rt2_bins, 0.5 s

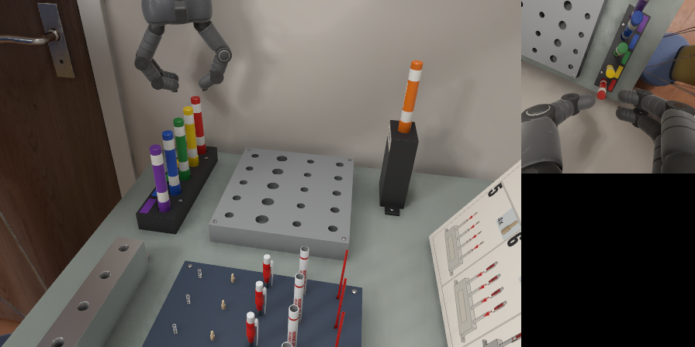R 558 131 135, 1 -1 -100, -100 -9 -1, 33, tips 0 -32 166, 15 23 161, -15 23 160. Camera 633 -598 418, 6 83 -55, 100 -8 -1

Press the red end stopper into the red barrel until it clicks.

0 150 121 178 128 128 128 211 128 134 122 128 128 128 128 128 128
